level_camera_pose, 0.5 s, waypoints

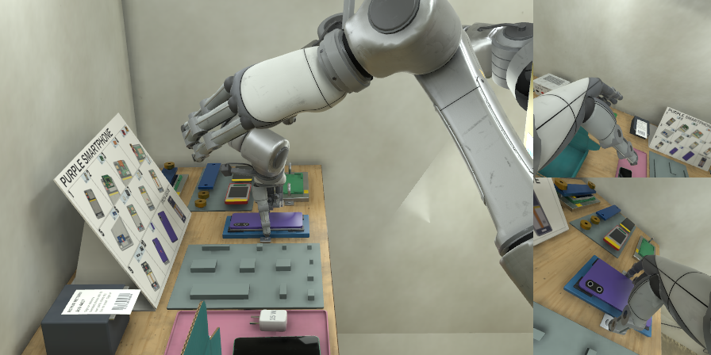R -26 626 1331, 0 100 -3, 6 3 100, 59, tips 11 3 134, 16 110 133, 7 47 74, -11 44 66. L -37 210 723, -33 62 71, 89 -5 46, 104, tips 9 10 133, 25 -112 135, 7 -113 135, -11 -113 131. Base. Camera 653, -1 36 93, 100 4 0
R494657583500600497506503600059t500500500i500500500m500500500r500500500 L491553431467562571589495546104t500500500i500500500m500500500r500500500 B500500500

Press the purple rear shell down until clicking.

R494658581500600495506505600048t499493500i502464504m500500504r500499504 L491553430467562571589495546104
